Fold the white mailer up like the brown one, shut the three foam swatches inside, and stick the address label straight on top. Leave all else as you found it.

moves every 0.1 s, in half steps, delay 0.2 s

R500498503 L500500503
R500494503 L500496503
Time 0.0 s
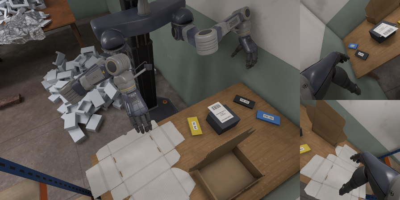C553 R482642334500600500545500411096t515488623i521606624m504606625r487607622l472604602e403631365 L619657430500600500455500589096t515512623i521394624m504394625r487393622l472396602e555606406

R500484503e501486499 L500484503e500486500
R500470503e500472500 L500470503e499470499
R500458503e500460500 L500458503e499460499
R500448503e503454497 L500450503e497456500
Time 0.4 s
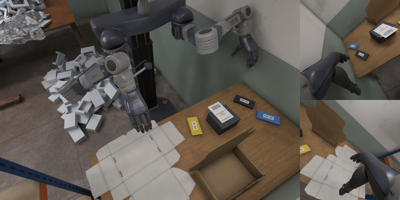C553 R483640334500600500545500411096t515488623i521606624m504606625r487607622l472604602e403630365 L619654430500600500455500589096t515512623i521394624m504394625r487393622l472396602e555605406

R499448501e503454497 L500450503e499458501
R500458503e501462499 L499458501e499464499
R500460503e501462499 L499458501e499462499
R500458503e501460499 L500458503e500458500
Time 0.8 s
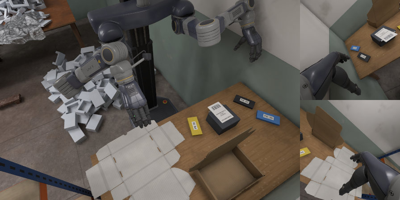C553 R482629334500600500545500411096t515488623i521606624m504606625r487607622l472604602e404620364 L619644430500600500455500589096t515512623i521394624m504394625r487393622l472396602e555595406

R500456503e501458499 L500458503e500458500
R500456503e500456500 L500456503e500458500
R500456503e500458500 L500458503e499458499
R500456503e500458500 L500458503e500458500
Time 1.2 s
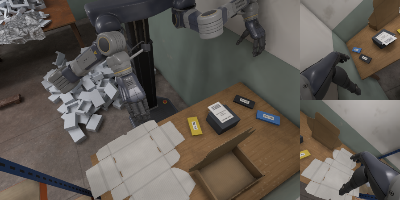C553 R482620334500600500545500411096t515488623i521606624m504606625r487607622l472604602e404611364 L619635430500600500455500589096t515512623i521394624m504394625r487393622l472396602e555586406

R500458503e501460499 L500458503e500460500
R500466503e500464500 L500466503e499464499
R500478503e499476501 L500480503e500472497
hold
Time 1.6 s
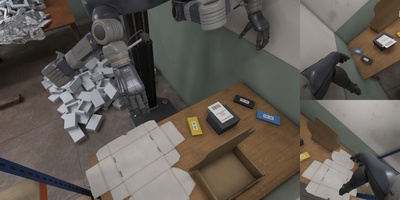C553 R482611334500600500545500411096t515488623i521606624m504606625r487607622l472604602e404601364 L619626430500600500455500589096t515512623i521394624m504394625r487393622l472396602e555577406

hold
hold
hold
R500498503
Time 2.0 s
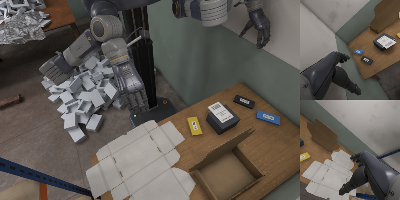C553 R482610334500600500545500411096t515488623i521606624m504606625r487607622l472604602e403599365 L619625430500600500454500589096t515512623i521394624m504394625r487393622l472396602e555573405

hold
R501498501499498499500 L500498503
R506500503497496497500
R511500503497494497500e515522492
R515500505497490494500e519534491
R520502504495488491500e520548492
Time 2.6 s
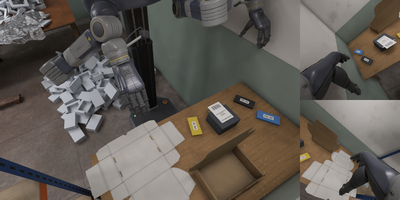C553 R483610334501600499547499412096t515488623i521606624m504606625r487607622l472604602e403599365 L619624430500600500455500589096t515512623i521394624m504394625r487393622l472396602e555573405

R522502504493486490500e526554493
R525504504492486488500e533562495
R525506504492486488500e536568498
R525510504491486487500e541576503
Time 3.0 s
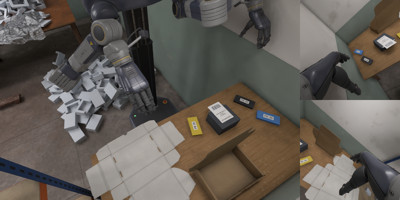C553 R487610334507600497554493416096t515488623i521606624m504606625r487607622l472604602e408609363 L619624430500600500455500589096t515512623i521394624m504394625r487393622l472396602e555573406

R524514503491486487500e546582509
R520518501492488485500e551584518
R515522502492490485500e554586527
R513530502492494488500e555586534
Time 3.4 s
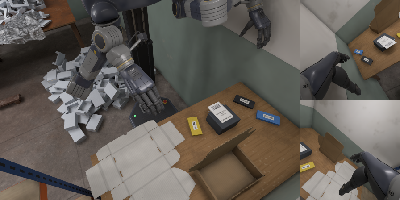C553 R493613334517598491561483423096t515488623i521606624m504606625r487607622l472604602e416625364 L619624430500600500455500589096t515512623i521394624m504394625r487393622l472396602e555573406

R507540502495496491500e556584544
R500548503496498493500e554580554
R496556504499502496500e551576562
R491564508e548568567
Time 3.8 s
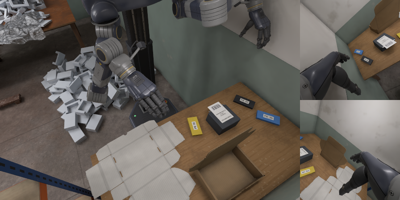C553 R496619333527596488563473427096t515488623i521606624m504606625r487607622l472604602e428644371 L619624430500600500455500589096t515512623i521394624m504394625r487393622l472396602e555573406

R484570512503504503500e543560574
R479576516504506507500e539554578
R475580520505506509500e531546579
R470582524506506513500e523538579
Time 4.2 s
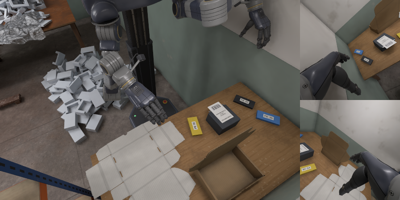C553 R495633334528595488562473426096t515488623i521606624m504606625r487607622l472604602e438659386 L619624430500600500455500589096t515512623i521394624m504394625r487393622l472396602e555573406

R466578528508506515500e518530576
R464574532508504517500e513522571
R466568534508504517500e508516566
R467560532508502517500e504512558
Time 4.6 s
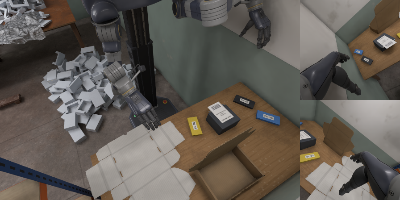C553 R488651339519598491560482422096t515488623i521606624m504606625r487607622l472604602e444668404 L619624430500600500455500589096t515512623i521394624m504394625r487393622l472396602e555573406

R467552530508502515500e503508548
R470542527506502513500e502506541
R476534524505500512500
R482524519504500507500
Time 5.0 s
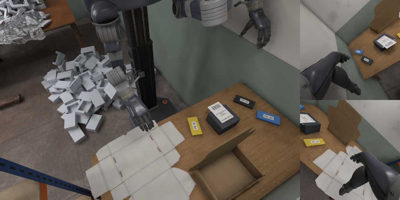C553 R480665346507600497560493420096t515488623i521606624m504606625r487607622l472604602e445671418 L619624430500600500455500589096t515512623i521394624m504394625r487393622l472396602e555573406

R488512511503500506500
R494504505
hold
hold
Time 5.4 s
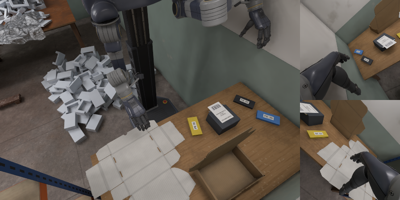C553 R476671350500600500560500420096t515488623i521606624m504606625r487607622l472604602e445671424 L619624430500600500455500589096t515512623i521394624m504394625r487393622l472396602e555573406

hold
hold
hold
R497498503
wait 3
B499496500
B497488500
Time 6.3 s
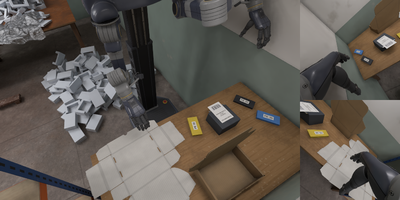C553 R476671350500600500560500420096t515488623i521606624m504606625r487607622l472604602e445671424 L619624430500600500455500589096t515512623i521394624m504394625r487393622l472396602e555573406

B494477500
R492500500 B491467500
B488459500
B486451500
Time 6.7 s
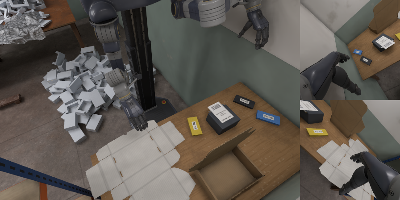C553 R472670350499600500560500420096t515488623i521606624m504606625r487607622l472604602e440671423 L616625429499600500455500589096t515512623i521394624m504394625r487393622l472396602e550573404

B484445500
B483440500
B483438500
B483436500
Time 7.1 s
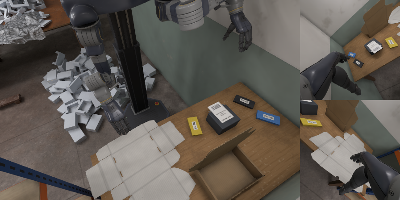C553 R450671345500600500560500420096t515488623i521606624m504606625r487607622l472604602e419671419 L593624425500600500455500589096t515512623i521394624m504394625r487393622l472396602e529573400

B482436500
B483437500
B484441500
B485446500
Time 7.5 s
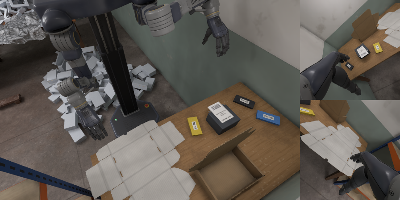C553 R422671339500600500560500420096t515488623i521606624m504606625r487607622l472604602e390671413 L565624419500600500455500589096t515512623i521394624m504394625r487393622l472396602e501573395

B487453500
B489460500
B491469500
B494479500
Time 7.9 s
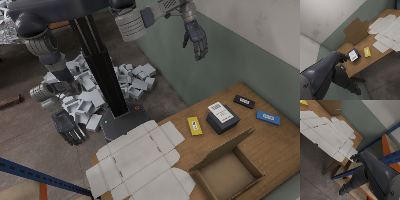C553 R397671334500600500560500420096t515488623i521606624m504606625r487607622l472604602e366671408 L540624414500600500455500589096t515512623i521394624m504394625r487393622l472396602e476573389

B497489500
hold
hold
hold
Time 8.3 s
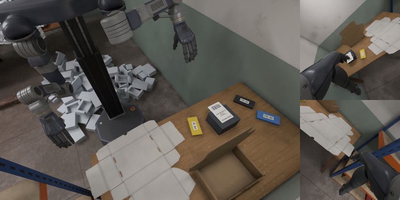C553 R386671332500600500560500420096t515488623i521606624m504606625r487607622l472604602e356671406 L529624412500600500455500589096t515512623i521394624m504394625r487393622l472396602e466573387

hold
hold
hold
L500498503500498500500
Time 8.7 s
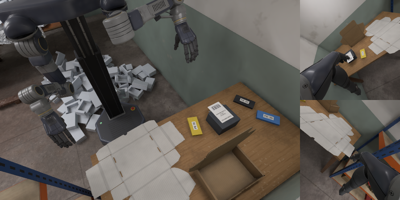C553 R388671332500600500560500420096t515488623i521606624m504606625r487607622l472604602e356671406 L531625412500600500455500589096t515512623i521394624m504394625r487393622l472396602e466573387

L508496509499494499500
L515492516497488497500e511516498
L519488524495480494500e516526497
L523484531493474493500e521530497
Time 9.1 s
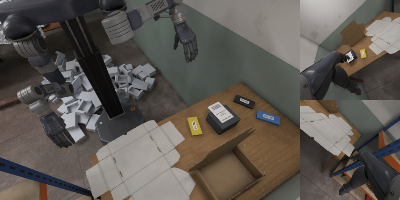C553 R387671332500600500560500420096t515488623i521606624m504606625r487607622l472604602e356671406 L531624412500600500453500588096t515512623i521394624m504394625r487393622l472396602e467573387

L526476538491468490500e526532498
L532470544489464485500e531540502
L534464550490462482500e539554505
L536456554487460480500e544560506
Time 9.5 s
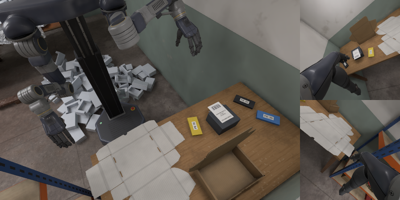C553 R387671332500600500560500420096t515488623i521606624m504606625r487607622l472604602e356671406 L537620419508600495435509575096t515512623i521394624m504394625r487393622l472396602e473582387

L533448557486460475500e546564512
L527438557484460471500e547566516
L519432553483464467500e548576524
L509426543483470464500e551578535
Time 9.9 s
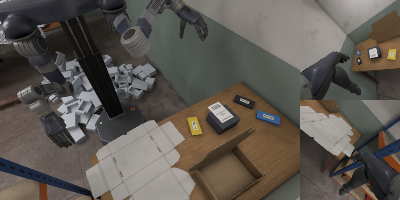C553 R387671332500600500560500420096t515488623i521606624m504606625r487607622l472604602e356671406 L545611429524597491420525554096t515512623i521394624m504394625r487393622l472396602e481591389

L500424533485476462500e549584542
L488426516486484461500e546588550
L476434497488494463500e541592560
L466448480493504466500e538594571
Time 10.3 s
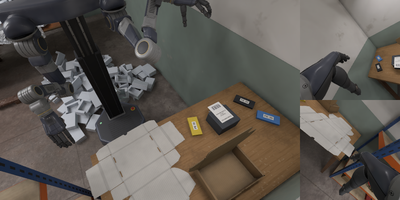C553 R387671332500600500560500420096t515488623i521606624m504606625r487607622l472604602e356671406 L549595438551585488420552530096t515512623i521394624m504394625r487393622l472396602e492608396

L469468477507506472500e533592584
L485492489524504479500e529586595
L501504499536502483500e525574602
L507496481536508483500e519554593
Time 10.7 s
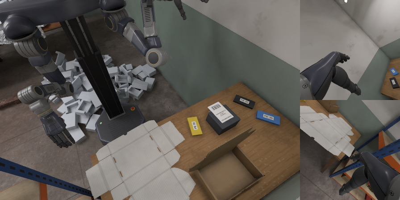C553 R387671332500600500560500420096t515488623i521606624m504606625r487607622l472604602e356671406 L543583435572569489437571531096t515512623i521394624m504394625r487393622l472396602e502632417

L501480445529518482500e516530574
L493472415521528481500e517514560
L483474394518534484500e519504550
L475480383518540487500e519494545
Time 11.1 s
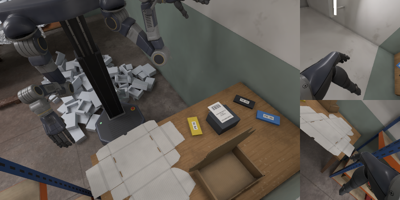C553 R387671333500600500560500420096t515488623i521606624m504606625r487607622l472604602e356671406 L545581430579561499447569550096t515512623i521394624m504394625r487393622l472396602e505639431

L465494378516542491500e519490542
L456512380516542497500e519488542
L453532386517540504500e518486541
L450548394518538508500e516484539
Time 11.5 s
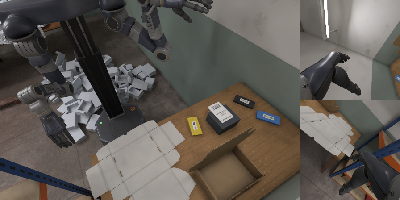C553 R387671332500600500560500420096t515488623i521606624m504606625r487607622l472604602e356671406 L540578404582555485470564571096t515512623i521394624m504394625r487393622l472396602e510638441

L444560400518538514500e517480536
L439566406519536518500e518474529
L439574423519530521500e518470529
L443584452517520525500e516476539
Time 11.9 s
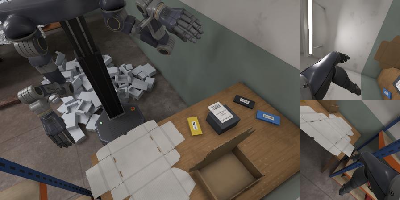C553 R387671332500600500560500420096t515488623i521606624m504606625r487607622l472604602e356671406 L529589380572563471489551585096t515512623i521394624m504394625r487393622l472396602e514634450

L450590483514512528500e510482550
L455592503513506529500e506486554
L457592515514502530500e502488552
L458590522515498532500e500488548
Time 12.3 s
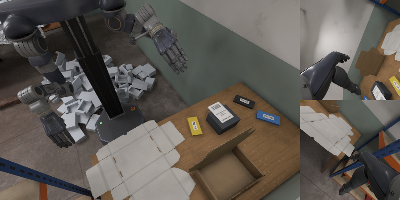C553 R387671332500600500560500420096t515488623i521606624m504606625r487607622l472604602e356671406 L517608369554579471495538592096t515512623i521394624m504394625r487393622l472396602e517629458

L459586526515496532500e498488545
L460580531515494532500e498488542
L462572532514494530500e497488538
L464564532514494528500e497490532
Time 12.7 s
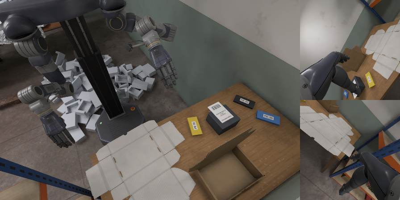C553 R387671332500600500560500420096t515488623i521606624m504606625r487607622l472604602e356671406 L508629373534592481486525596096t515512623i521394624m504394625r487393622l472396602e517627469

L469558534514492525500e496492528
L472548531512492522500e496494528
L473540527509492519500e496494522
L478532523508494515500e496494517
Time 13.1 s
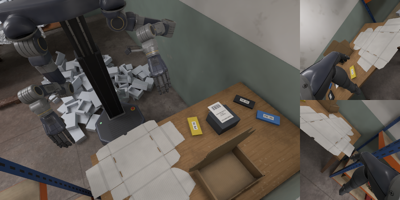C553 R387671332500600500560500420096t515488623i521606624m504606625r487607622l472604602e356671406 L499644381514599492477511597096t515512623i521394624m504394625r487393622l472396602e516625477

L482524519506496513500e497492511
L488516514505496509500e499498511
L491508508503498506500e500498506
L494502505
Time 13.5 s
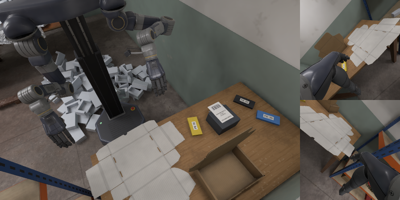C553 R387671332500600500560500420096t515488623i521606624m504606625r487607622l472604602e356671406 L494652386502600499472502596096t515512623i521394624m504394625r487393622l472396602e515623482

hold
hold
hold
hold
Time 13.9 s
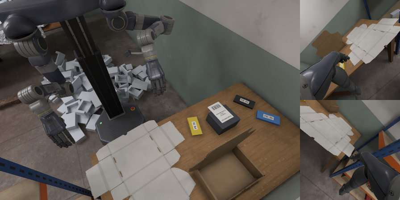C553 R387671332500600500560500420096t515488623i521606624m504606625r487607622l472604602e356671406 L493653387500600500471500596096t515512623i521394624m504394625r487393622l472396602e515623483

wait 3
Rt502501500i500501499
Rt527518502i501506497m500506499r500502499
Rt554548492i503523488m500519496r499511496l498503498
Rt557576473i504530481m500534487r497525488l495507495
Rt526589455i504527480m500534484r496529483l491514489
Rt489573458m501526482r497520487l490516485
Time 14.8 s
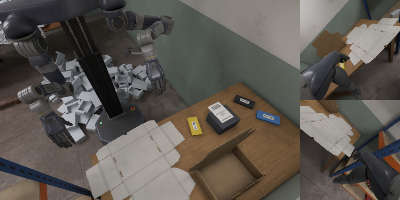C553 R387671332500600500560500420089t556516622i523620617m504619623r487614619l471605602e356671406 L493653387500600500471500596096t515512623i521394624m504394625r487393622l472396602e515623483

Rr498510492l493512488
Ri501503496m500507493r499508492l497505494
Rt492505498i501503496m500503497
Rt496502500l499504495
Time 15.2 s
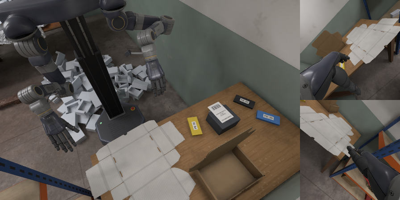C553 R387671332500600500560500420031t561600576i526640601m505651604r483639604l462619590e356671406 L493653387500600500471500596096t515512623i521394624m504394625r487393622l472396602e515623483

Li501500500r500505501
Rt499501500 Lm501500500r500528499l501515506
Rt499501499 Li502500500m502500500r501560477l505546502
Lr502559452l507563478
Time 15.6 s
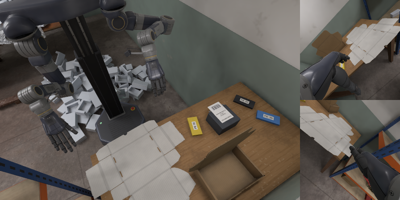C553 R387671332500600500560500420030t556603575i527643597m504653602r483644598l461621588e356671406 L493653387500600500471500596096t515512623i522394624m504394625r488396622l472396602e515623483

Rt497501499 Lr504534448l506547454
Rt499500500 Lr502508467l504519457
Rt501500500
Ll501500496
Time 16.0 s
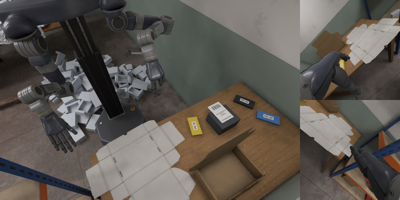C553 R387671332500600500560500420029t554605574i527643597m504653602r483644598l461621588e356671406 L493653387500600500471500596096t515512623i523394624m506394625r490460573l478462573e515623483

R506500495 L503502494500498500500r500500499l501500498
R524504476504504502500 L511510476503496500500r500500499
R546508453508506506500 L522522453504496502500
R567512431511508506500 L535534428506494503500
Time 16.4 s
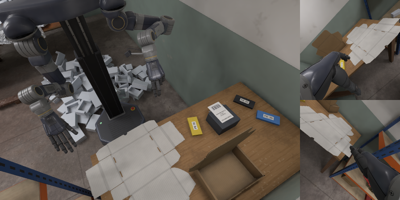C553 R388671331500600500560501420029t556604574i527643597m504653602r483644598l461621588e356671405 L494654386500600500470500595096t515512623i523394624m506394625r490460567l479462561e515623482

R581516416512510508500 L543542413507490502500l500500499e517502417
R585516412512510508500 L546544407506490500500e513500413
R586514414512512508500 L546544407504490502500e507500413
R585514415512512508500 L544544409506490503500e501500412
